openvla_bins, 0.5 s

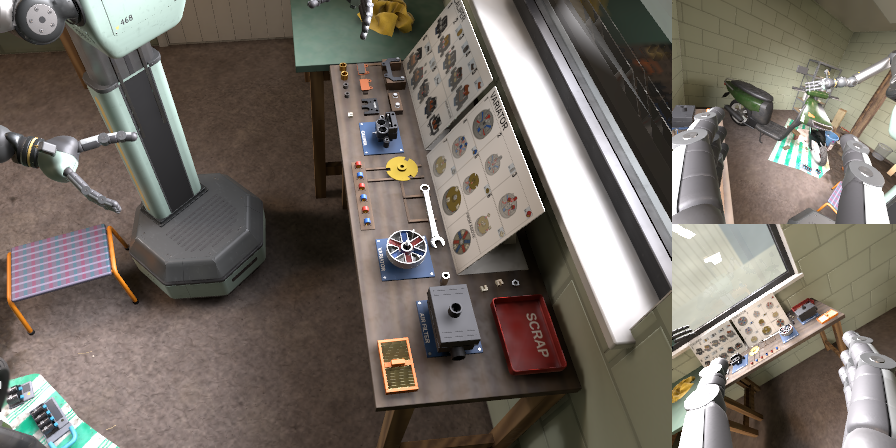R -433 -107 1083, 96 20 21, -16 97 -21, 126, tips 0 -75 145, 23 74 147, 0 74 147, -23 74 147. L 10 -528 1365, -42 78 -47, -90 -44 6, 126, tips 0 76 145, 23 -74 147, 0 -74 147, -23 -74 147. Base. Camera 1231, 0 -58 -82

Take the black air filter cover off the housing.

129 129 128 128 128 128 255 128 128 128 128 128 128 128 128 128 128 128 128 129 129 128 128 128 128 255 128 128 128 128 128 128 128 128 128 128 128 128 203 119 148
